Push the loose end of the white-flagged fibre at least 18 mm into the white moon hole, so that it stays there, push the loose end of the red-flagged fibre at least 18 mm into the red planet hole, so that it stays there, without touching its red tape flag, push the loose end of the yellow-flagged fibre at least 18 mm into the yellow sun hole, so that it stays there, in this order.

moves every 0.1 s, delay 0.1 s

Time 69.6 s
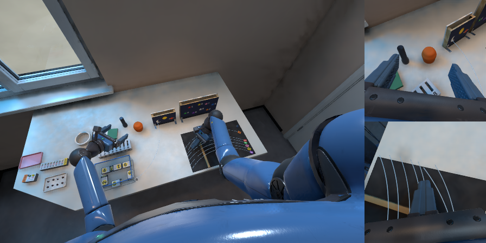C557 R515719346452578460436500577000e546647294 L415683355531551580588517455094e438653239 E484557

R502483502
R502483502
R502485502
hold
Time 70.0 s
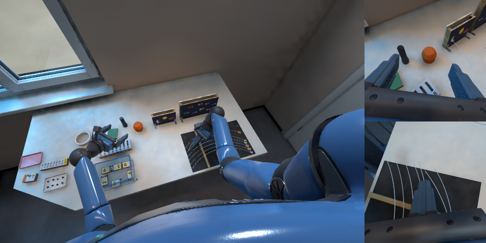C557 R516711347452578460436500577000e546648293 L416683355531551580588517455094e438653239 E484557

R500498500
R500499500499500500500
hold
hold
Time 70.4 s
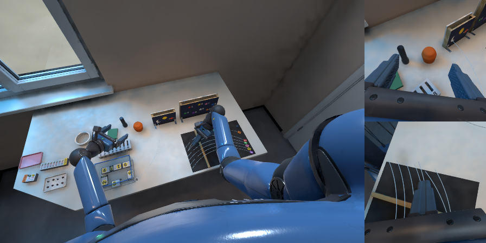C557 R516710347452578460436500577000e546648293 L415683355531551580588517455094e438653239 E484557

R500498500502500501500
R501494501504500503500
R501489502506499505500
R501484503508499508500
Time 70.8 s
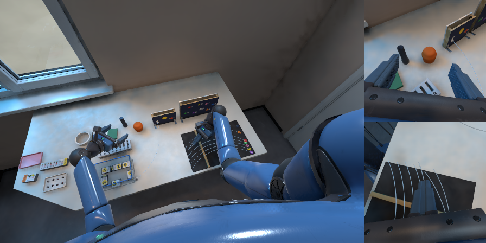C557 R516708348450578463436495577000e547648291 L416683354531551580588517455094e438653239 E484557

R502481504511499510500
R502478505512499511500
R503476506512499511500
R504474507512500510500
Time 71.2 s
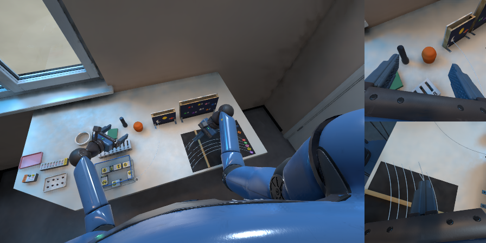C557 R517699350439575475437473573000e548650286 L415683354531551580588517455094e438653239 E484557

R507472510512503510500
R511470512512506509500
R515467514511509508500
R517465516510510507500
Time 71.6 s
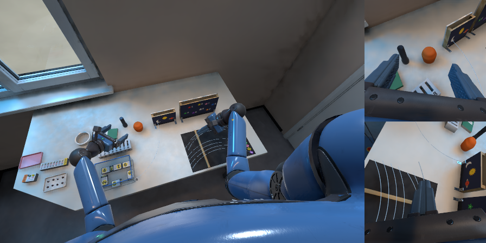C557 R521686355428569493447451569000e550651281 L416683354531551580588517455094e438653239 E484557

R517466516508511506500
R517469516506513506500
R516475514502514504500
R514481512498514502500
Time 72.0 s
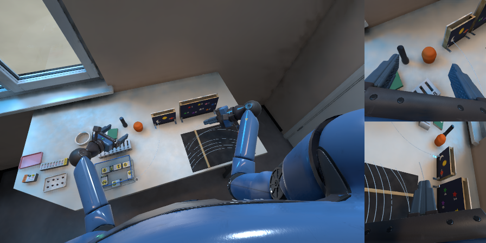C557 R529672362423562514465440572000e552652278 L415683355531551580588517455094e438653239 E484557

R512485511496515500500
R511488511494516499500
R511490510492516499500
R512490509492516499500
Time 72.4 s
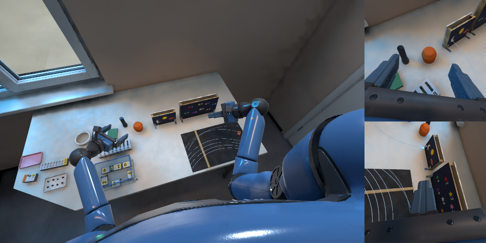C557 R534666367428564527483446582000e553652278 L415683355531551580588517455094e438653239 E484557

R512490509493515500500
R512490509493515499500
R512490509492516499500
R511491508492516499500
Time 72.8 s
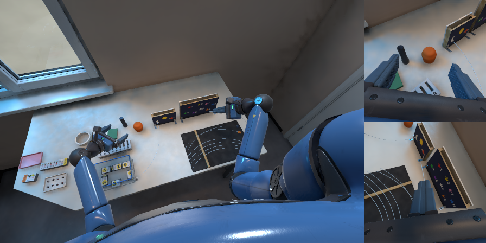C557 R540661371436568536503456590000e554652279 L415683355531551580588517455094e438653239 E484557

R510492507494514499500
R509493506495511499500
R507494505496508499500
R504496503497505500500
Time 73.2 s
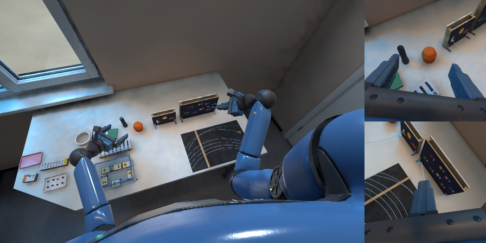C557 R544658374445572541521464591000e554651281 L416683355531551580588517455094e438653239 E484557

hold
hold
hold
hold
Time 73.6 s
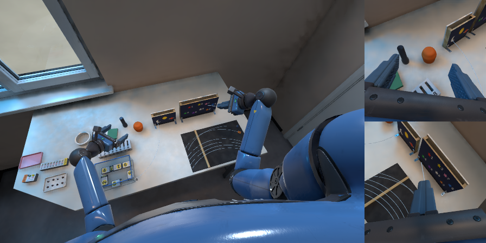C557 R545657374446573541524466591000e554651282 L415683354531551580588517455094e438653239 E484557

hold
hold
hold
hold
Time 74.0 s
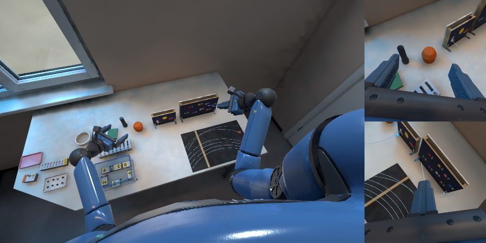C557 R545657374446573541524466591000e554651282 L415683355531551580588517455094e438653239 E484557

hold
hold
hold
hold
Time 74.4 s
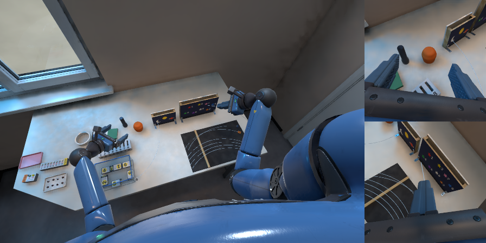C557 R545657374446573541523466591000e554651282 L415683355531551580588517455094e438653239 E484557

hold
hold
R498499500499501501500
R494499499498502502500
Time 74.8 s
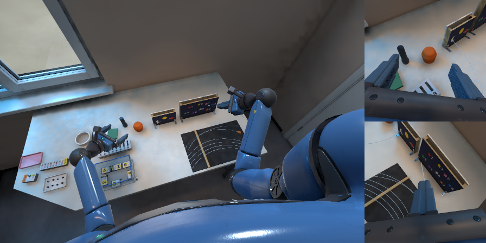C557 R545657374446573541524466591000e554651282 L415683355531551580588517455094e438653239 E484557

R488499498496504503500
R483498497495505505500
R476497496493507507500
R471497495491508509500
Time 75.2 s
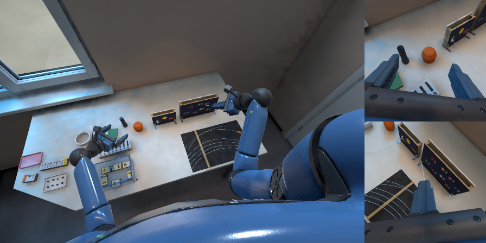C557 R539657373444572540532474591000e553651282 L415683355531551580588517455094e438653239 E484557

R468496495490509510500
R466496495490510511500
R465496495489510511500
R465496495489510511500
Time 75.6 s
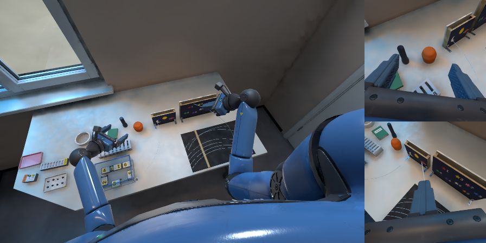C557 R524655371438569538547494588000e550652279 L415683355531551580588517455094e438653239 E484557

R465495495489510511500
R465495495489510511500
R465496495489511511500
R465496495489511512500
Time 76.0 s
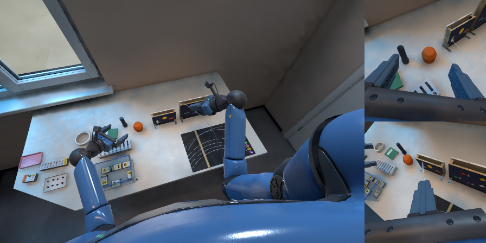C557 R508653369433565536560518578000e547652277 L415683355531551580588517455094e438653239 E484557

R465495495490510512500
R465495495490510511500
R465496495489510511500
R465496495489510511500
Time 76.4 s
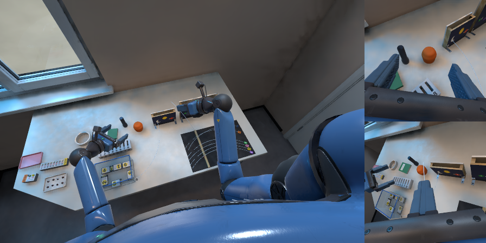C557 R492651367428559538566541563000e545653275 L415683355531551580588517455094e438653239 E484557

R466496495489510511500
R466495495489510511500
R466495495489510511500
R466496496490510511500
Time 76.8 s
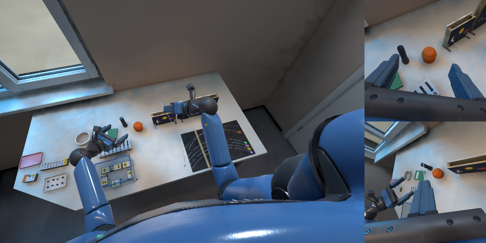C557 R477650365425553539566561544000e543653273 L415683355531551580588517455094e438653239 E484557

R468497497490510511500
R472499497490510510500
R480504500492509507500
R490511502495507504500
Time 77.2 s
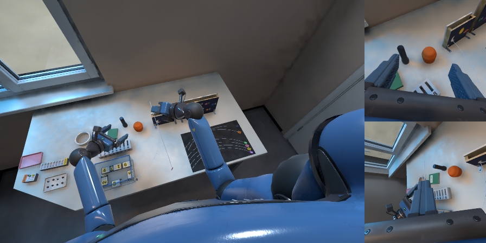C557 R463649364424548543561576523000e541653273 L415683355531551580588517455094e438653239 E484557

R502519505497506501500
R512525508499505497500
R521531511501504494500
R528535513503503492500
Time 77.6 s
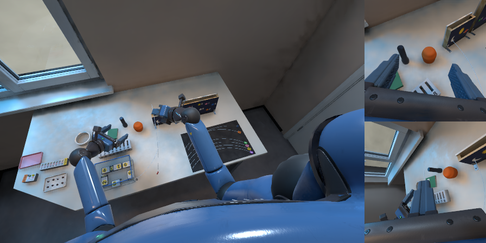C557 R465658367428550548563576515000e541653271 L416683355531551580588517455094e438653239 E484557

R531537513503502492500
R530537513503502492500
R527538511503502491500
R524538509503502492500
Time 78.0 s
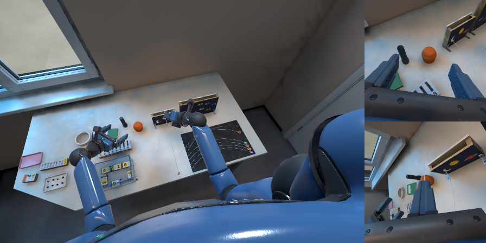C557 R479675373436556553572567516000e544654268 L415683355531551580588517455094e438653239 E484557

R519537506503502493500
R514537504503502493500
R508537502503501494500
R505537501503501495500
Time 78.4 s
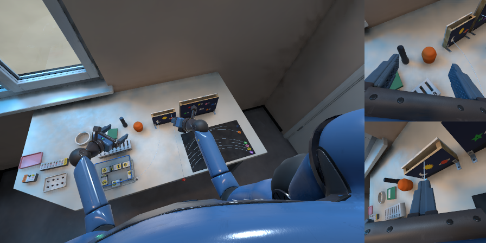C557 R486692376444560557580558517000e545654266 L415683355531551580588517455094e438653239 E484557

R503535501503501496500
R501532501502500496500
R500528502502500497500
R500524503502500498500
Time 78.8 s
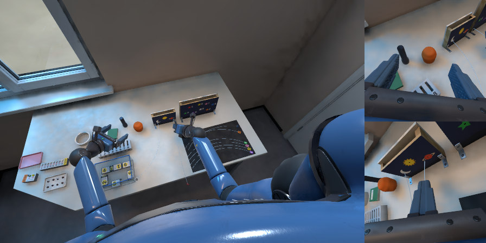C557 R487707376448561559583552519000e544654267 L415683355531551580588517455094e438653239 E484557

R500518503501500498500
R500512504
R500506504
R500503502
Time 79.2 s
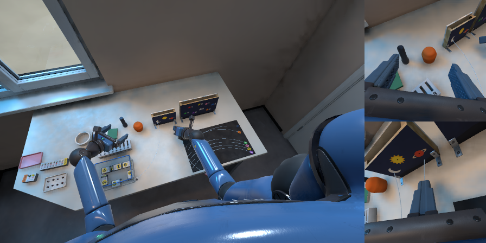C557 R487715378449561560584550520000e543653271 L415683354531551580588517455094e438653239 E484557

hold
R500500500
hold
hold
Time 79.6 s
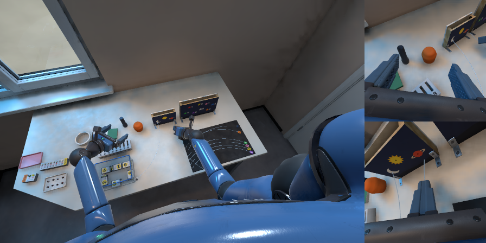C557 R487715378449562560584550520000e543653272 L415683355531551580588517455094e438653239 E484557

hold
hold
hold
hold
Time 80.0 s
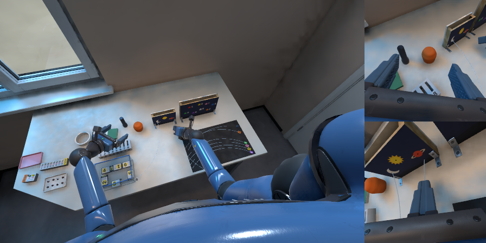C557 R487715378449562560584550520000e543653272 L415683355531551580588517455094e438653239 E484557

hold
hold
hold
hold
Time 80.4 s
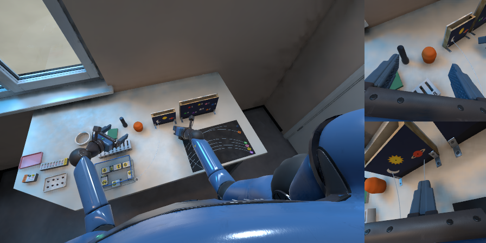C557 R487715378449562560584550520000e543653272 L415683355531551580588517455094e438653239 E484557

hold
hold
hold
hold
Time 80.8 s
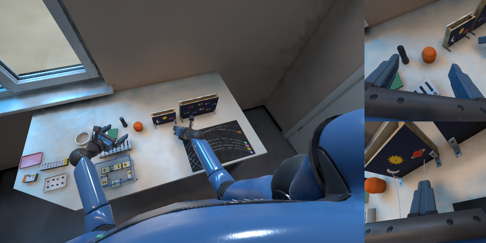C557 R487715378449562560584550520000e543653272 L415683355531551580588517455094e438653239 E484557

hold
hold
hold
hold
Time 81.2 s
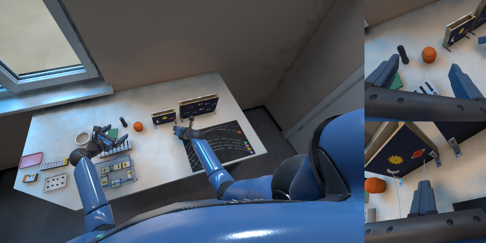C557 R487715378449562560584550520000e543653272 L415683355531551580588517455094e438653239 E484557

hold
hold
hold
hold
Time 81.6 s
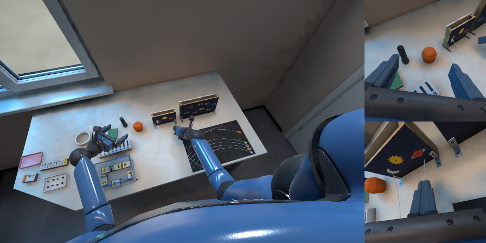C557 R487715378449562560584550520000e543653272 L415683355531551580588517455094e438653239 E484557

hold
hold
hold
R500497499
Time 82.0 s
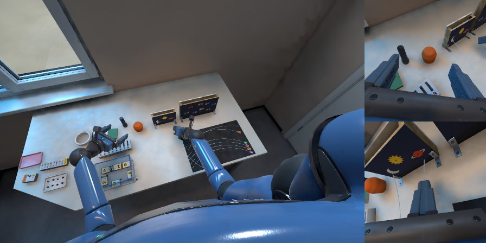C557 R487715378449562560584550520000e543653272 L415683355531551580588517455094e438653239 E484557

R500493499499500500500
R500486498498499501500
R501481496497498502500
R501475495496497502500
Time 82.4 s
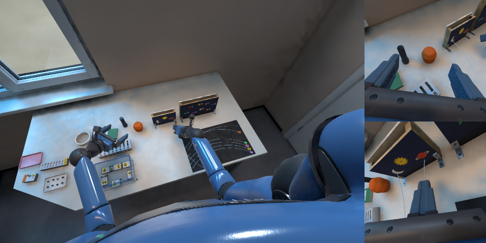C557 R487711377448562558583552519000e543653271 L415683355531551580588517455094e438653239 E484557

R501470494496497503500
R501468493496497503500
R501467492497497502500
R501466490498496502500
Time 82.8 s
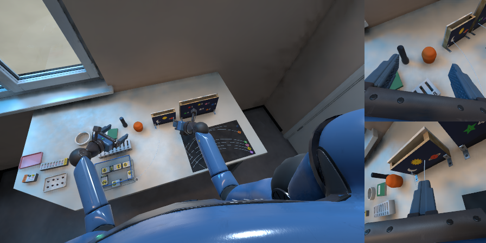C557 R487698375443564552581556520000e544654268 L415683355531551580588517455094e438653239 E484557

R502466488498496501500
R502466487499496501500
R502467485499496501500
R501467484500496500500
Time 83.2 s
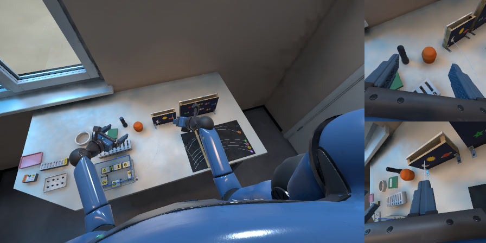C557 R488683369439564547578558523000e546654265 L416683355531551580588517455094e438653239 E484557

R501467483500495500500
R500467481500495500500
R498468480500496500500
R496469480499496500500
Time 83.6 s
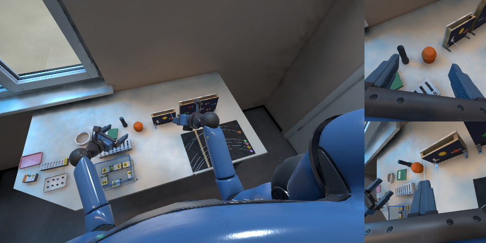C557 R489668361436564544577557528000e546654262 L415683355531551580588517455094e438653239 E484557

R495470481499496501500
R490471484499497502500
R484474487499499504500
R478477491498500505500
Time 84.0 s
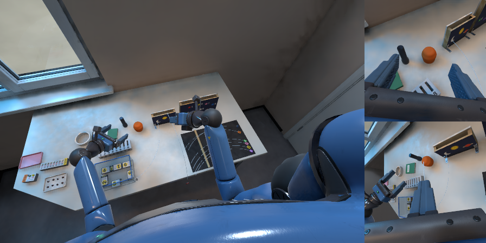C557 R485655353433563540574559531000e546654262 L415683355531551580588517455094e438653239 E484557

R473479495497501506500
R470482499497503508500
R468486503497504509500
R469491507497504509500
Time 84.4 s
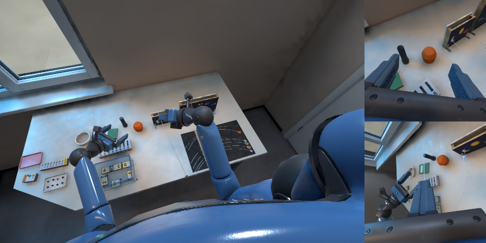C557 R473646351428557540569568526000e544654265 L415683355531551580588517455094e438653239 E484557

R471495511497504510500
R473499515497504510500
R475502517497505510500
R479503516497504509500
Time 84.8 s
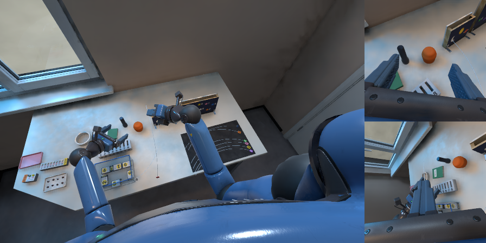C557 R460645357423548542559578518000e541653270 L415683355531551580588517455094e438653239 E484557

R483503513498503507500
R489502509499503505500
R493501505
R497500502500501501500
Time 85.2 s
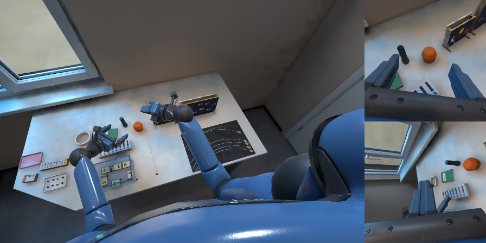C557 R453646362421542544552584513000e539653273 L416683354531551580588517455094e438653239 E484557

hold
hold
hold
hold
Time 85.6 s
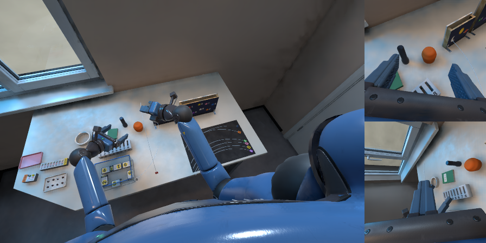C557 R453646362421542545552584513000e538652274 L415683355531551580588517455094e438653239 E484557

R500500500
hold
hold
hold
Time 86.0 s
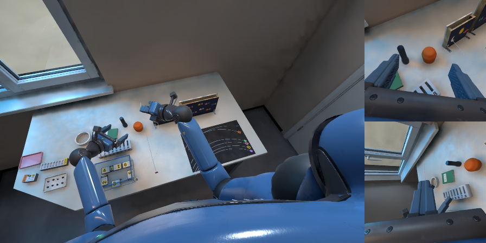C557 R453646362421542545552584513000e538652274 L415683355531551580588517455094e438653239 E484557

hold
hold
hold
hold
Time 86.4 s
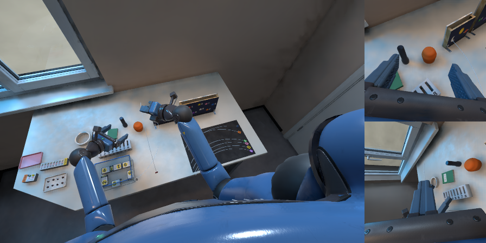C557 R453646363421542545552584513000e538652274 L415683355531551580588517455094e438653239 E484557

hold
hold
hold
hold
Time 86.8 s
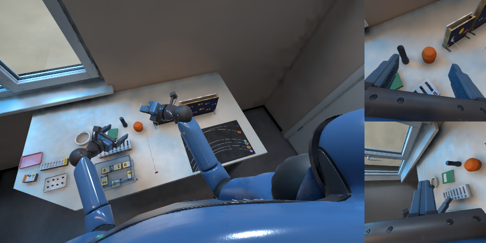C557 R453646363421542545552584513000e538652274 L415683355531551580588517455094e438653239 E484557

hold
hold
hold
hold
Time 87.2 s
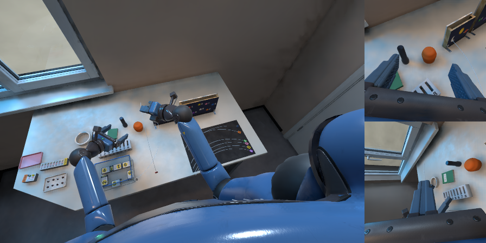C557 R453646363421542545552584513000e538652274 L415683355531551580588517455094e438653239 E484557

hold
hold
hold
hold
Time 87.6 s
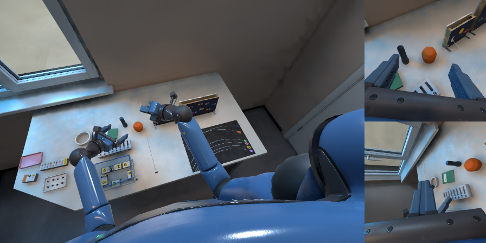C557 R453646363421542545552584513000e538652274 L415683355531551580588517455094e438653239 E484557

R500504501
R500509502
R500516503500500499500
R500522505
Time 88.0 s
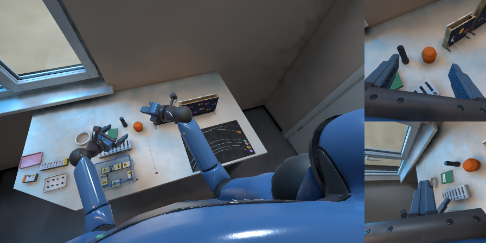C557 R453649363421542545552584513000e538653273 L416683355531551580588517455094e438653239 E484557

R499529506501500498500
R500533507501500498500
R501533506501500497500
R503533506501500496500
